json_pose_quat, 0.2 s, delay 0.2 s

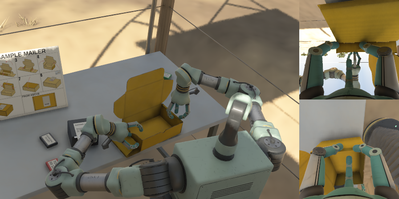R 561 -132 88, -1 0 -100, -94 35 1, 32, tips 0 -26 147, 16 10 145, -23 13 146. L 484 103 73, 14 -81 -57, 81 43 -40, 59, tips 0 38 147, 32 -19 147, -33 -19 147. Base. Camera -679 631 1291, 71 -35 -62, -35 -93 12
{"right": {"position": [0.561, -0.132, 0.088], "rotation": [0.002, 0.570, -0.822, -0.004], "gripper": 0.032, "thumb": [0.000, -0.026, 0.147], "index": [0.016, 0.010, 0.145], "middle": [-0.023, 0.013, 0.146]}, "left": {"position": [0.484, 0.103, 0.073], "rotation": [0.267, 0.379, 0.802, -0.376], "gripper": 0.059, "thumb": [0.000, 0.038, 0.147], "index": [0.032, -0.019, 0.147], "middle": [-0.033, -0.019, 0.147]}, "base": [0.000, 0.000, 0.000]}

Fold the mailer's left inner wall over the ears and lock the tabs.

{"right": {"position": [0.560, -0.133, 0.078], "rotation": [-0.001, 0.570, -0.822, -0.003], "gripper": 0.048, "index": [0.038, 0.022, 0.153]}, "left": {"position": [0.485, 0.103, 0.072], "rotation": [0.266, 0.379, 0.803, -0.376], "gripper": 0.060, "thumb": [0.000, 0.039, 0.147], "index": [0.031, -0.019, 0.147]}}
